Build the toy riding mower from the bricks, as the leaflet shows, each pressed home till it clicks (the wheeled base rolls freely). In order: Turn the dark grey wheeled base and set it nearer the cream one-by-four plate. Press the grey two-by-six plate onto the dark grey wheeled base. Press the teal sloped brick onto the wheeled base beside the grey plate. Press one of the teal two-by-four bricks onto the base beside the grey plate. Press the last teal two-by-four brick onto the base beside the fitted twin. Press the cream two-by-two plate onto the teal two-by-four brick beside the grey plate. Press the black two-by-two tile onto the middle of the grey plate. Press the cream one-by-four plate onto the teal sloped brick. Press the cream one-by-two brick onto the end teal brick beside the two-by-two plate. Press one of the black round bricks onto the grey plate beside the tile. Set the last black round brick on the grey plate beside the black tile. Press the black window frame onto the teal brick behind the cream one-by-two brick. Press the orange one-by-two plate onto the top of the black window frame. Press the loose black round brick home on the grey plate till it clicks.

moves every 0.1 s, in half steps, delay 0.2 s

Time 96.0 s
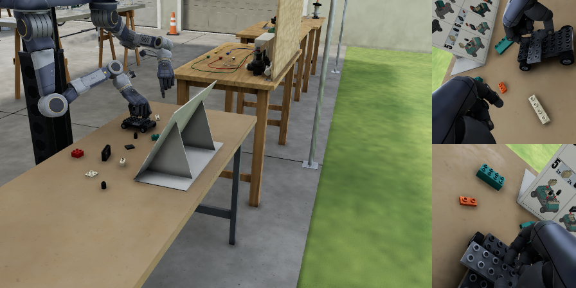C523 R424658672500600500592500462009t517530606i518564608m506544574r490540566l479539559e348632628 L444643720500600500478500598053t515500624i515407625m506457574r490460566l478461560e391597804

R472476446501480498500e386508637 L497502441501462498500
R467478436498474499500 L499502439500458500500
R463480422498464499500 L501502434500450500500
R456482411498458499500 L503504428500444500500
R451480400498452499500 L505502422501436498500
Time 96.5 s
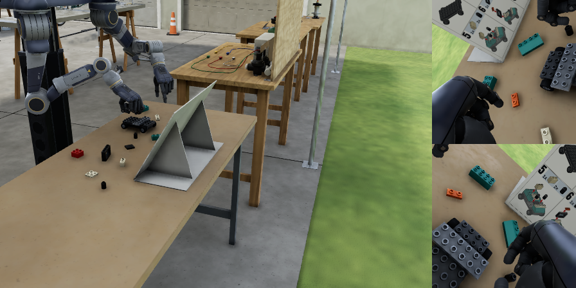C523 R418650658500600501598500479009t517530606i518564608m506544574r490540566l479539559e323634652 L444644703500600500447500585053t515500624i515407625m506457574r490460566l478461560e398607794

R448476396498448499500 L503500421501432498500e504578363
R453476406498452499500 L500502431501438498500e494562369
R459478421500458500500 L499506441500448500500
R462480426500462500500 L500506446501450498500
R462482426500466500500 L501504440501450498500
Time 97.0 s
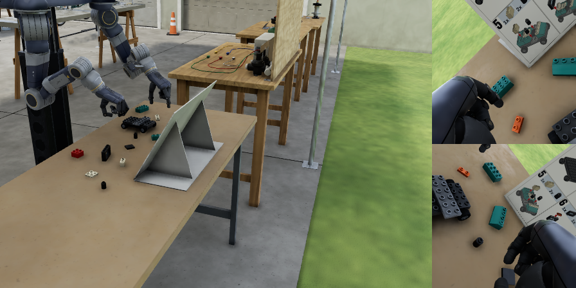C523 R406644632500600500598500522009t517530606i518564608m506544574r490540566l479539559e325633656 L445645683500600500410500543053t515500624i515407625m506457574r490460566l478461560e401627763

R462484424500468500500 L501502434500450500500
R466494431499474502500 L500506425500446500500
R471510445499480502500 L499512412501444498500
R478516462500486500500e497498474 L498522416499448498500e530462388
R489510482 L496536443498464499500
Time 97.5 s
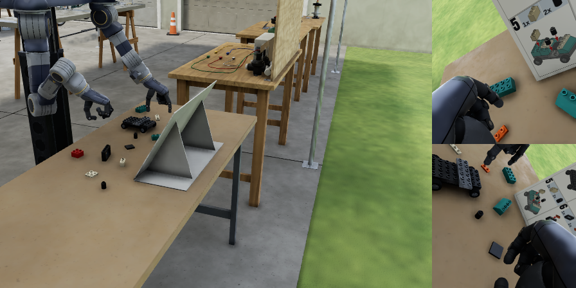C523 R396640612500600500586500550009t517530606i518564608m506544574r490540566l479539559e333635639 L446647666499600501400500495053t515500624i515407625m506457574r490460566l478461560e414624738

L498540472498480499500
L498524491
hold
hold
hold
